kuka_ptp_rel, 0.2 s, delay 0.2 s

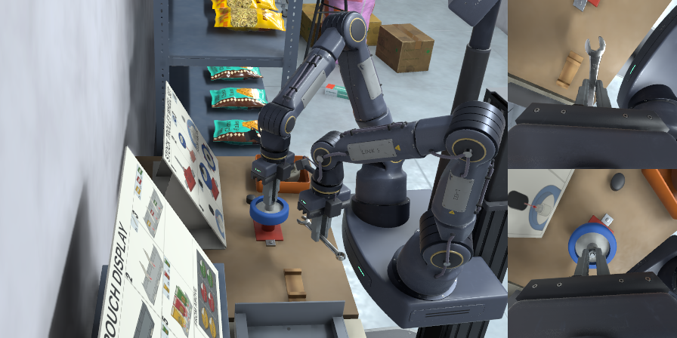R joints -19 24 10 107 -25 62 96, 394 -81 99, 0 0 -100, -80 -60 0, 12. L joints -17 11 16 120 -22 63 -26, 317 100 116, 0 0 -100, -94 -33 0, 13. Torso joints 432. Camera 742 1247 1025, -19 -83 -52, -98 19 6

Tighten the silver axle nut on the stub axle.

R: PTP_REL {A1 -2.25, A2 -0.19, A3 -2.91, A4 0.13, A5 1.28, A6 -0.59, A7 22.31}
R: GRIP(0.0)
L: GRIP(0.0)
